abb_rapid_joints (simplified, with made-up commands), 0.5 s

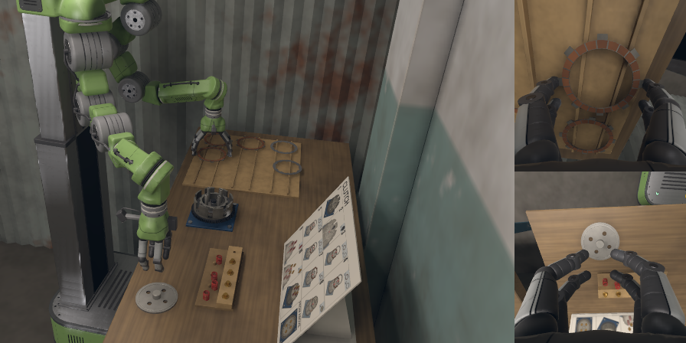R joints 49 5 72 27 132 132 -12, 403 -571 122, 0 0 -100, -8 100 0, 31, tips 18 -24 147, 18 23 146, -18 23 146, -18 -23 146. L joints -1 -47 64 87 48 -131 64, 348 190 22, 0 0 -100, -96 -26 0, 119, tips 18 68 148, 18 -67 148, -18 -72 146, -18 72 147. Torso joints 771. Base. Camera 762 -1493 975, -12 85 -51, 98 18 8
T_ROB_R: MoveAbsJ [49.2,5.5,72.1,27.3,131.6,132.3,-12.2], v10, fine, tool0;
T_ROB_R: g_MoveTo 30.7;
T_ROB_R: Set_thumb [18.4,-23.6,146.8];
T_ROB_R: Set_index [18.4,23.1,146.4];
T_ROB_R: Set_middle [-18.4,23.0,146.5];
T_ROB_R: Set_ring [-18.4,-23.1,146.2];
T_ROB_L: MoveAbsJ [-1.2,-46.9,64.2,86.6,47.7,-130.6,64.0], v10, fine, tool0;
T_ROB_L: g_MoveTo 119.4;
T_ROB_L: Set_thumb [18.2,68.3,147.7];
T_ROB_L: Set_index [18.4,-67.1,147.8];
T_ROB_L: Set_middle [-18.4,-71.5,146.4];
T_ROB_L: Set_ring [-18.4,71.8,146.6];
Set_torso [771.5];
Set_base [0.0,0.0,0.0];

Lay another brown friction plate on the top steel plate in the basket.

T_ROB_R: MoveAbsJ [49.2,5.5,72.4,26.8,131.7,132.1,-12.1], v10, fine, tool0;
T_ROB_R: g_MoveTo 30.8;
T_ROB_R: Set_index [18.4,23.4,146.5];
T_ROB_R: Set_middle [-18.4,23.4,146.6];
T_ROB_R: Set_ring [-18.4,-23.4,146.3];
T_ROB_L: MoveAbsJ [-19.2,-43.0,77.6,74.3,53.7,-139.4,85.2], v300, fine, tool0;
T_ROB_L: g_MoveTo 104.4;
T_ROB_L: Set_thumb [18.2,63.9,148.8];
T_ROB_L: Set_index [18.4,-60.2,149.7];
T_ROB_L: Set_middle [-18.4,-71.5,146.5];
T_ROB_L: Set_ring [-18.4,71.7,146.6];
Set_base [-0.1,0.1,0.0];
